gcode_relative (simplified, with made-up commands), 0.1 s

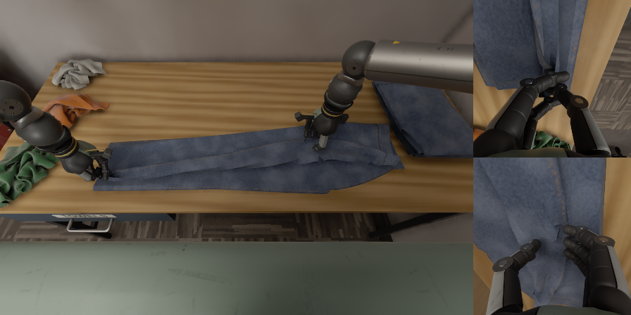R 531 -268 826, -1 0 -100, 100 -1 -1, 36, tips 0 -28 145, 23 26 146, 0 26 146, -23 26 146. L 403 431 828, 0 0 -100, -100 1 0, 0, tips 0 -5 142, 23 16 138, 0 -18 152, -23 15 138. Base. Head 0 60. Camera 121 1 1431, 49 0 -87, 0 -100 0

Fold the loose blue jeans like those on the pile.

T1 G91 G1 X-0.7 Y-1.2 Z-2.5 A0.0 B0.0 C0.0 S36.6
